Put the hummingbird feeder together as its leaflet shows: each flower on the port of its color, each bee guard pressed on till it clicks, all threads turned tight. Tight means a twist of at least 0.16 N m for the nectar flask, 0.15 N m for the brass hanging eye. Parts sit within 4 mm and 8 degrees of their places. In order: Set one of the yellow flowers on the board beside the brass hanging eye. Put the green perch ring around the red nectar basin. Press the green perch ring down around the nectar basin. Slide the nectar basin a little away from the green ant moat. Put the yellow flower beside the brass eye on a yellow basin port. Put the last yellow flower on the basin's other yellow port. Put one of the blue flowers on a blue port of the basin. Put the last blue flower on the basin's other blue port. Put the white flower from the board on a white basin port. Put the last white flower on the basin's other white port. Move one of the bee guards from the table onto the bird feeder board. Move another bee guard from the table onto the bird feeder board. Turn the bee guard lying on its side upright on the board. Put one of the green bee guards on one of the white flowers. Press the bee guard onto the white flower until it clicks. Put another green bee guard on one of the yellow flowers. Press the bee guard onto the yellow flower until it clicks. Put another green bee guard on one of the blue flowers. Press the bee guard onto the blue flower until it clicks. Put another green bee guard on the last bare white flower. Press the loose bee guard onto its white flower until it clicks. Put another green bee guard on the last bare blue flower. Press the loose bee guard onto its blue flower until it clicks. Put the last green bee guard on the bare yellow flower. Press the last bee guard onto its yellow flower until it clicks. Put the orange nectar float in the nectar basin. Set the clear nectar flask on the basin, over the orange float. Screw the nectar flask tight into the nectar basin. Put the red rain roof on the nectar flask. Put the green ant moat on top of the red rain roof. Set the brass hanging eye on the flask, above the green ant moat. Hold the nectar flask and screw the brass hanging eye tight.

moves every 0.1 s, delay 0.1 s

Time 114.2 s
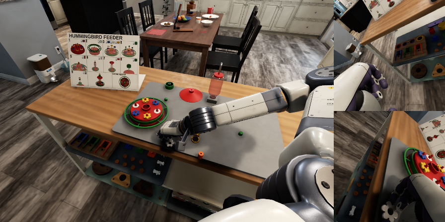C543 R501634341498600501416498555019t516519606i518563608m506543574r490540566l478539560e600555326 L372617268499600509513509401023t517480606i516427608m506456574r490460566l479461559e375553159 E467544

Rt500501500i500499499
Rt500503500i500498499m500500498r500500498l501500498
Rm500500497r500500497l501500497
Rt501504500i501497499m500500497
